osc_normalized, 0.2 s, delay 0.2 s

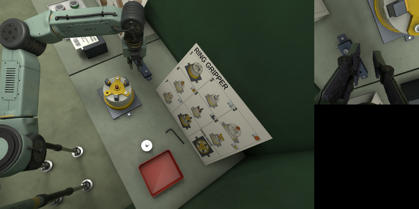R 688 196 134, 1 0 -100, -95 30 -1, 21. Base. Camera 537 -190 760, 24 27 -93, 90 -42 11

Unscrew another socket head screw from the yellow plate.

[-0.154, -0.031, 0.088, -0.002, 0.004, -0.675, 0.65, 0.000, 0.000, 0.000]
